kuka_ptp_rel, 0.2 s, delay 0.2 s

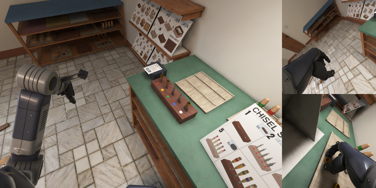R joints 91 76 -117 52 139 -51 -90, 370 -581 27, 0 0 -100, 89 45 0, 28, tips 15 25 125, 24 68 126, 7 68 125, -10 40 66, -22 39 60. L joints 53 42 -48 118 18 -110 33, 460 308 243, 0 0 -100, -91 -42 0, 17, tips 15 -25 125, 15 -69 126, 6 -43 74, -10 -41 66, -21 -39 59. Torso joints 611. Base. Camera 110 2 688, 65 3 -76, 4 -100 0

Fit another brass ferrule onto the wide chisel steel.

R: GRIP(15.6)
R: SET_thumb({thumb_x 0.1, thumb_y 2.0, thumb_z 0.0})
R: SET_index({index_x 0.0, index_y -2.1, index_z 0.1})
R: SET_middle({middle_x 0.0, middle_y -2.5, middle_z -0.7})
